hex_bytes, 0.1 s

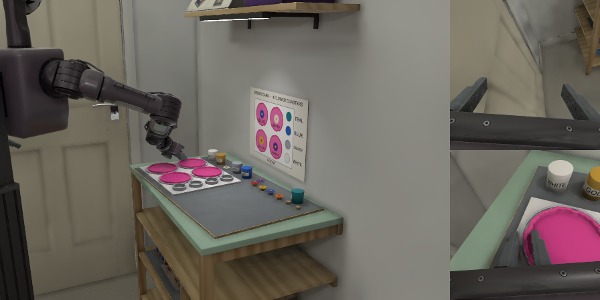R -192 551 1852, 46 64 62, 80 0 -60, 18. L -941 471 1906, 62 58 53, 33 42 -84, 110. Base. Camera 1389, 0 27 96, 100 0 0

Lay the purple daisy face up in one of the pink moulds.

865800792800800800D6F800800800800800800000800800800
